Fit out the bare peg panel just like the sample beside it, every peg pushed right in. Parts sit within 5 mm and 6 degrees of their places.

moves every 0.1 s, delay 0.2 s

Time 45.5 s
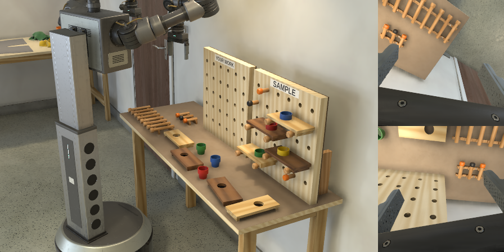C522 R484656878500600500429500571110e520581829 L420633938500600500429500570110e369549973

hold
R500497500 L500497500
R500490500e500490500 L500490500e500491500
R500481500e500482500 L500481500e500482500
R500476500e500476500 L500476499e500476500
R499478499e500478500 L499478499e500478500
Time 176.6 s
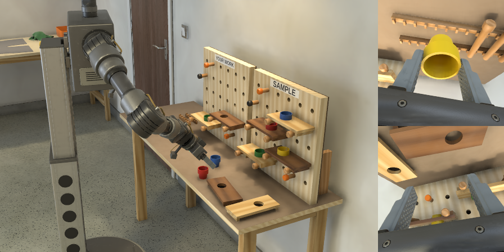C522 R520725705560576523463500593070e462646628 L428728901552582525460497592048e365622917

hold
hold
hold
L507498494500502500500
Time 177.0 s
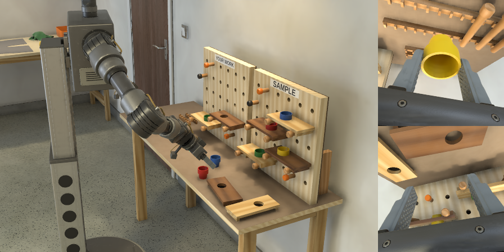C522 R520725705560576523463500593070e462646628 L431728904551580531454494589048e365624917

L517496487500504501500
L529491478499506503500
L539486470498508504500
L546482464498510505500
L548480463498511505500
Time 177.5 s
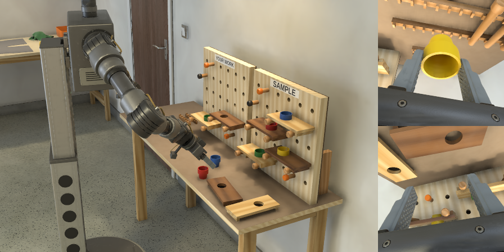C522 R519725705560576523463500593070e462646628 L439725898551581528460494591048e367627917

L546479464499511505500
L545479465499510505500
L545480465499510505500
L548479464499511506500
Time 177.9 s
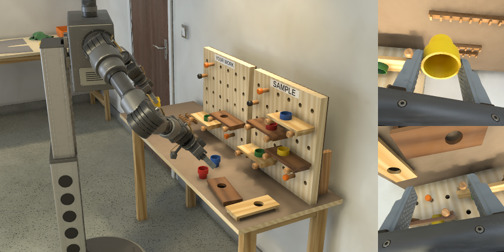C522 R520725705560576523463500593070e462646628 L457717883550585519474494596048e380638915

L550479462500512506500
L553479460500512506500e589504479
L554483458500511507500e590485479
L555485457501512507500e587471477
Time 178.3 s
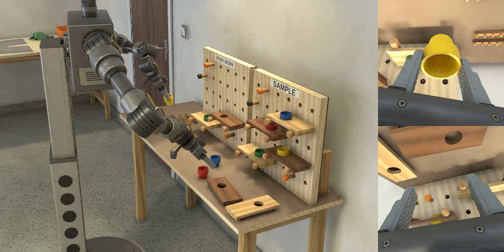C522 R520725705560576523463500593070e462646628 L477709869547588511489494599048e410647908

L555489457501512506500e578466473
L556493457501512505500e570464469
L557496457500512505500e564463464
L557500458501512505500e558470457
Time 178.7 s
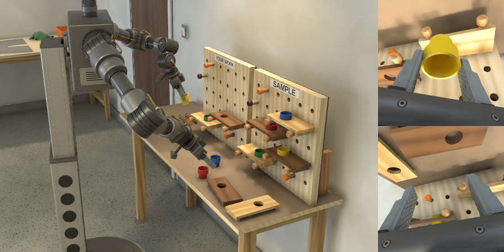C522 R520725705560576523463500593070e462646628 L498704852540592505506492600048e442635898

L556503458501512505500e551483450
L555506459501512505500e544493446
L553507464501511504500
L548510477501508502500
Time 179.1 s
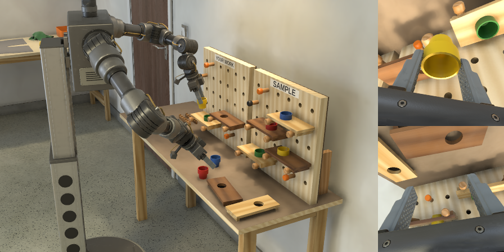C522 R520725705560576523463500593070e462646628 L521704835533594500523492597048e463626878

L540512490500505501500
L529512502500502501500
L518510506
L508507505
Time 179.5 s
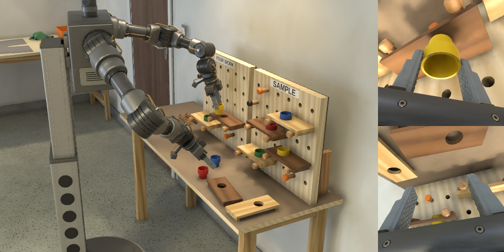C522 R520725704560576523463500593070e462646628 L539708826529596498533492594048e472626862

hold
hold
hold
hold
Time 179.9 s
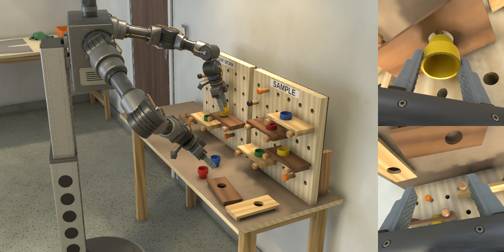C522 R520725705560576523463500593070e462646628 L543710828529596498533492594048e472627860

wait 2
L500501500
L501503500
L501504499
L500505499
